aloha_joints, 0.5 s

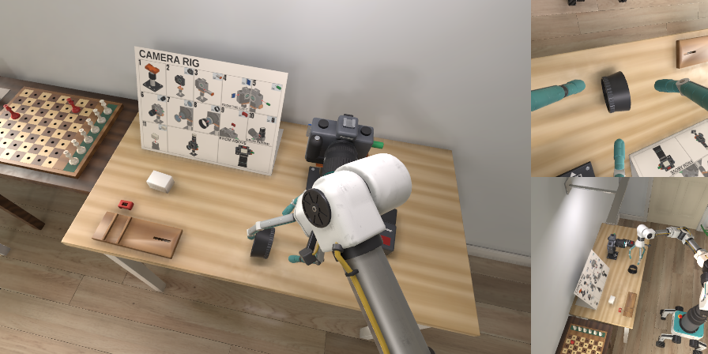R joints 86 59 -61 98 103 -93 -11, 625 -285 160, 3 39 -92, 63 71 32, 100, tips 0 -56 200, 49 29 199, -49 28 199. Torso joints 244. Base. Camera 392 -295 767, 52 9 -85, 21 -98 2
[1.496, 1.035, -1.071, 1.707, 1.801, -1.630, -0.196, 0.57, 0.000, -0.056, 0.200, 0.049, 0.029, 0.199, -0.049, 0.028, 0.199, 0.244, 0.000, 0.000, 0.000]

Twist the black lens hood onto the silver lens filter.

[1.751, 0.783, -1.422, 1.828, 1.518, -1.900, -0.097, 0.57, 0.000, -0.056, 0.200, 0.049, 0.029, 0.199, -0.049, 0.028, 0.199, 0.243, 0.000, 0.000, 0.000]
